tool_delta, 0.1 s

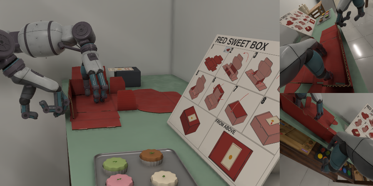R -288 307 868, 1 100 0, 96 0 29, 26, tips 24 26 133, 25 90 135, 8 54 93. L -180 296 1110, 1 100 0, -52 0 85, 84, tips 22 -5 153, 30 -109 154, 6 -109 154. Base. Camera 318, 0 25 97, 100 0 0

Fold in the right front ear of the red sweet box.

R499525502500500500500t501500500i500500500m500500500 L501503516499501500499t500499500i500500500m500499501 B500500500
